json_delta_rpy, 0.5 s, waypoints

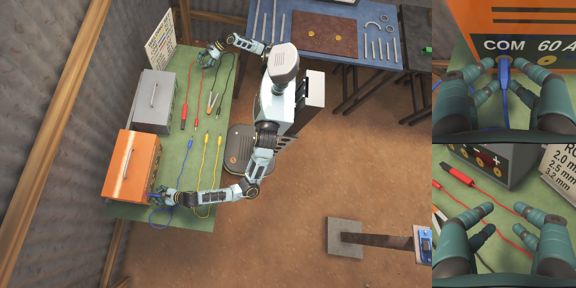R 458 -252 948, 61 52 -60, 65 -76 0, 26, tips 19 -21 131, 19 21 131, -19 21 131, -19 -21 131. L 566 544 879, 84 0 -55, 0 -100 0, 26, tips 19 21 131, 19 -22 131, -19 -14 129, -19 14 130. Base. Camera 305 642 2204, 0 -31 -95, -99 -14 5

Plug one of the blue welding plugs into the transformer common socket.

{"right": {"position": {"x": -3.9, "y": 79.5, "z": -14.3}, "rotation": {"roll": -0.1, "pitch": 0.1, "yaw": 12.8}, "thumb": {"thumb_x": 0.0, "thumb_y": -0.1, "thumb_z": 0.0}, "index": {"index_x": 0.0, "index_y": 0.2, "index_z": 0.1}, "middle": {"middle_x": 0.0, "middle_y": 0.2, "middle_z": 0.1}, "ring": {"ring_x": 0.0, "ring_y": -0.1, "ring_z": 0.0}}, "left": {"position": {"x": -3.3, "y": -0.8, "z": 4.7}, "rotation": {"roll": 0.0, "pitch": -0.2, "yaw": 0.0}, "thumb": {"thumb_x": 0.0, "thumb_y": -0.1, "thumb_z": 0.0}, "index": {"index_x": 0.0, "index_y": -0.1, "index_z": -0.1}, "middle": {"middle_x": 0.0, "middle_y": -0.6, "middle_z": -0.4}, "ring": {"ring_x": 0.0, "ring_y": 0.6, "ring_z": -0.5}}, "base": {"forward": -0.4, "left": 0.0, "turn_left": 0.1}}
